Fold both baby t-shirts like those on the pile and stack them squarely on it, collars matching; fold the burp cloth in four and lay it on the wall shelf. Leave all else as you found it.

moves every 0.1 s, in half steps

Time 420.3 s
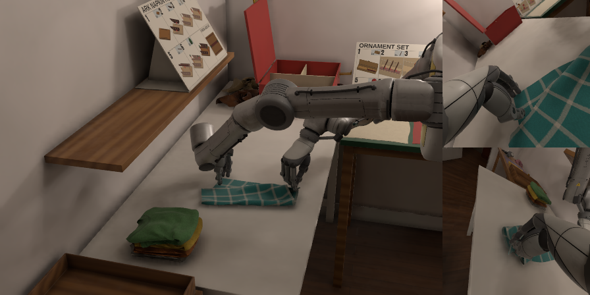C527 R551717596498600498421497439000t521561627i527565637m506549630r489553632e637682670 L492720618501600503467503406035t514475635i525423636m507424636r489423631e531624541

Rt501520487 L505512497e505532495
Rt501520487 L505514497e507534497
Rt501520487 L506512499e508532499
Rt501520487 L504508499e508528499
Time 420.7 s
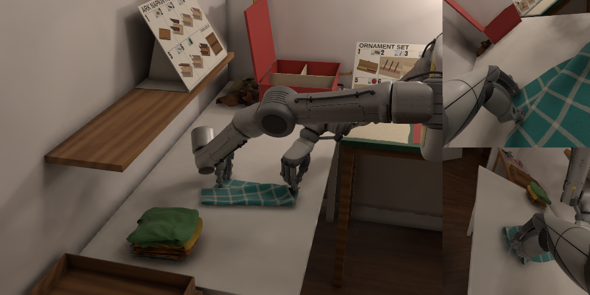C527 R551717596498600498421497439000t521561627i527565637m506549630r489553632e637682670 L492723618501600503467503406036t514475635i525423636m507424636r489423631e531628540

Rt501520487 L505506497e506526499
Rt501520487
Rt501520487
Rt501520487 Lt500500499
Rt501520487
Rt501520487 Lt501496500i500504500m500504500r500503500
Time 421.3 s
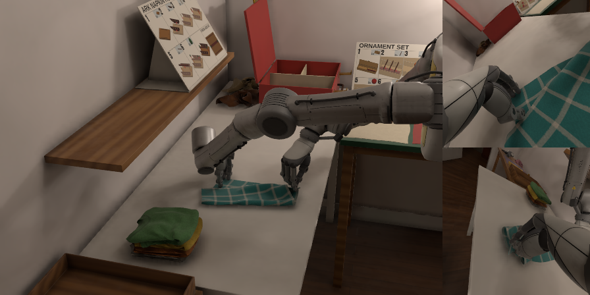C527 R552717596498600498421497439000t521561627i527565637m506549630r489553632e637682670 L492723618501600503467503406036t514475634i525423636m507424636r489423631e531630539

Rt501520487 Lt501496501i500506500m500506500r500505500
Rt501520487 Li500506500r500505500
Rt501520487 Lt501495500i500506500m500506500r500505500
Rt501520487 Lt501493500i500506500m500506500r500505500
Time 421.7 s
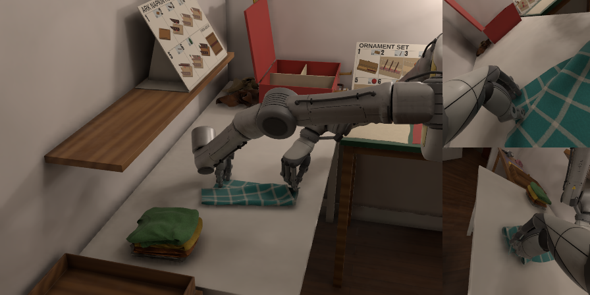C527 R552717596498600498421497439000t521561627i527565637m506549630r489553632e637682670 L492723618501600503467503406028t514474635i525430636m507430636r489429631e531630539

Rt501520487 Li500506500m500506500r500505500
Rt501520487 Lt501492500i500507500m500506500r500505500
Rt501520487 Lt502491499i500507499m500506499r500505500
Rt501520487 Lt502490499i500507499m500506499r500505500
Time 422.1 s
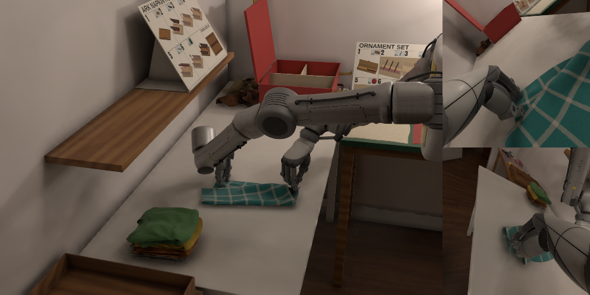C527 R552717596498600498421497439000t521561627i527565637m506549630r489553632e637682670 L492723618501600503467503406015t515470635i525439636m507438636r489435631e531630539

Rt501520487 Lt502491499i499506500m500505500r500505500
Rt501520487 L506506499t501492499i499504500m500504500r500505500
Rt501520487 Lt501493499i500505499m500505500r500505500
Rt501520487 Lt501493500i500505499m500505500r500505500
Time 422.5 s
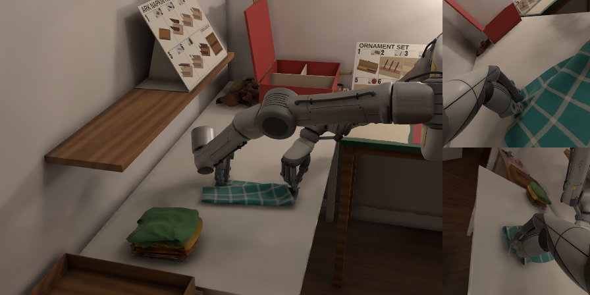C527 R552717596498600498421497439000t521561627i527565637m506549630r489553632e637682670 L492723618501600503467503406004t516464635i525445635m507444635r489442632e532630539

Rt501520487 Lt501492500m500505500r500505500
Rt501520487 Lt501491498m500503499r500506500
Rt501520487 Lt503473490i497512495m499509496
Rt501520487 Lt506459480i494521490m498514493
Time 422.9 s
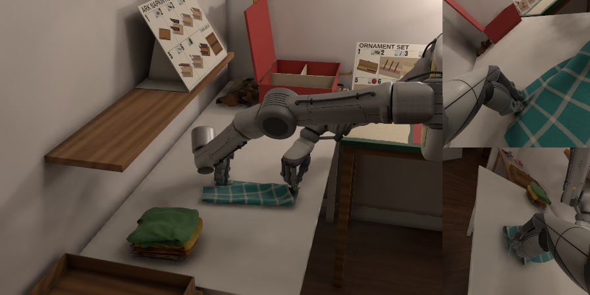C527 R552717596498600498421497439000t521561627i527565637m506549630r489553632e637682670 L492723618501600503467503406000t516462636i525447635m507445636r489448632e532630539

Rt501520487 Lt506454476i493523488m498516492
Rt501520487 Lt506454476
Rt501520487 Lt506454475
Rt501520487 Lt506455475i493524487
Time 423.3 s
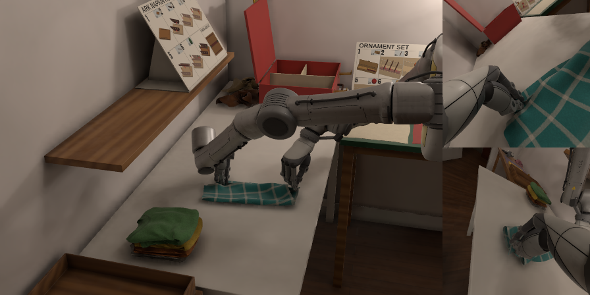C527 R552717596498600498421497439000t521561627i527565637m506549630r489553631e637682670 L492723618501600503467503406000t517461635i525447635m507448636r489449632e532630539

Rt501520487 Lt506455476
Rt501520487 Lt506455476
Rt501520487 Lt506455476
Rt501520487 Lt506455476
Rt501520487 Lt506455476
Rt501520487 L505502497t506455476
Rt501520487 L505498497t506455476
Rt501520487 L504490499t506455476e501502496
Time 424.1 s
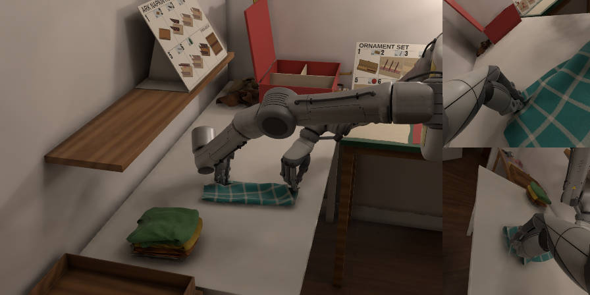C527 R551717596498600498421497439000t521561627i527565637m506549630r489553632e637682670 L493723618501600503467503406000t517461635i525447635m507448636r489449632e531629539

Rt501520487 L504482499t506455476e497500493
Rt501520487 L504474501t506455476e497496493
Rt501520487 L506474499t506455476e497494495
Rt501520487 L504476501t506455476e498498500
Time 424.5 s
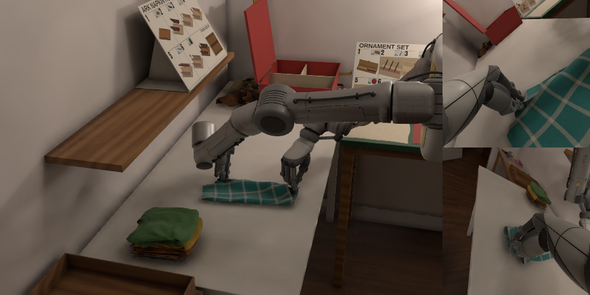C527 R551716596498600498421497439000t521561627i527565637m506549630r489553632e637682670 L493718619501600503467503406000t517460635i525447635m507449636r489449632e530626537

Rt501520487 L504482501t506455476e502500498
Rt501520487 L504488499t506455476e502506500
Rt501520487 Lt506455476
Rt501520487 L503496496t506455476
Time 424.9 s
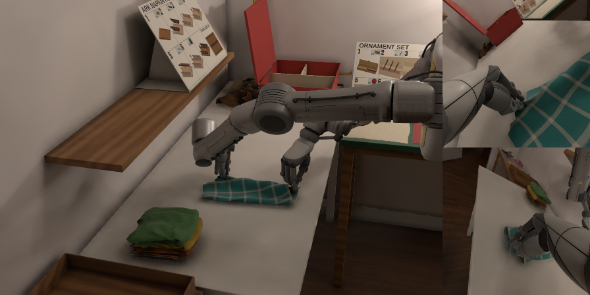C527 R551717596498600498421497439000t521561627i527565637m506549630r489553631e637682670 L493716619501600503467503406000t517460635i525447635m507448636r489449632e529625536

Rt501520487 Lt506455476
Rt501520487 Lt506455476
Rt501520487 Lt506455476
Rt501520487 Lt506455476
Rt501520487 Lt506455476
Rt501520487 Lt506455476
Rt501520487 Lt506455476
Rt501520487 Lt506455476
Rt501520487 Lt506455476
Rt501520487 Lt506455476
Rt501520487 Lt506455476
Rt501520487 Lt506455476
Rt501520487 Lt506455476
Rt501520487 Lt506455476
Rt501520487 Lt506455476
Rt501520487 Lt506455476
Rt501520487 Lt506455476
Rt501520487 Lt506455476
Rt501520487 Lt506455476
Rt501520487 Lt506455476
Rt501520487 Lt506455476
Rt501520487 Lt506455476
Rt501520487 Lt506455476
Rt501520487 Lt506455476
Rt501520487 Lt506455476
Rt501520487 Lt506455476
Rt501520487 Lt506455476
Rt501520487 Lt506455476
Rt501520487 Lt506455476
Rt501520487 Lt506455476
Rt501520487 Lt506455476
Rt501520487 Lt506455476
R502488498t501520487 L503488494500498500500t506456476
R502474498500498500500t501520487 L501474492500496500500t506456476e494488485
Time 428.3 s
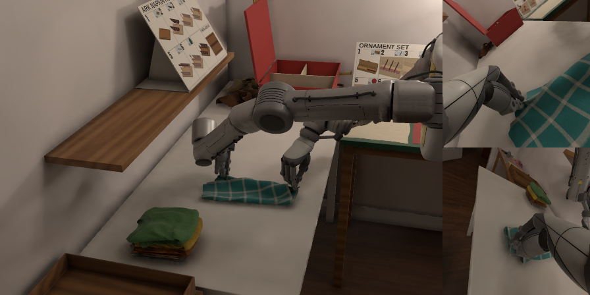C527 R552715596498600498421497439000t521561627i527565637m506549630r489553632e637682670 L493715619501600503467503406000t517460635i525447635m507448636r489449632e529624536

R503454496500496500500t501520487 L500456486500494500500t506455476e486478470
R503440496502494500500t501520487 L501442480500494500500t506455476e483466461
R501430494500492500500t501520487 L499432476502492500500t506456476e481448461
R501428494500492500500t501520487 L498430473502490500500t506456476
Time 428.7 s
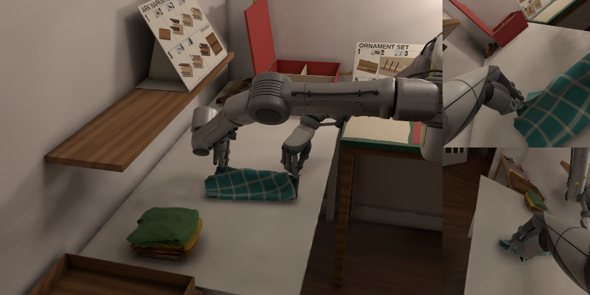C527 R552703596497600498424496435000t521561627i527565637m506549630r489553631e633676673 L492704615500600504473504404000t517459635i525446636m507448636r489449632e525615527

R502430488500492500500t501520487 L498434469500490498500t506456476
R499430480500492500500t501520487 L496434469500490498500t506456476
R496434471498492502500t501520487 L497438465502490498500t506456476
R495436465498492502500t501520487 L495440465502490498500t506456476
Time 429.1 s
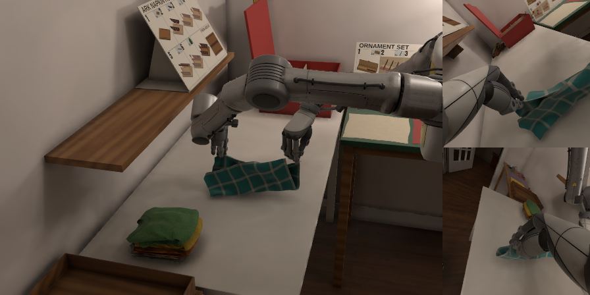C527 R551689591496600497428495431000t521561627i527565637m506549630r489553631e624670675 L492691609500600505480505402000t517459635i525446636m507449636r489449632e523602518

R494440461498492502500t501520487 L495442463502492498500t506456476
R492440458498492502500t501520487 L495444463502492498500t506457476
R492442458498492502500t501520487 L494446461502492498500t506457476
R492442458498492502500t501520487 L494446461502492498500t506457476
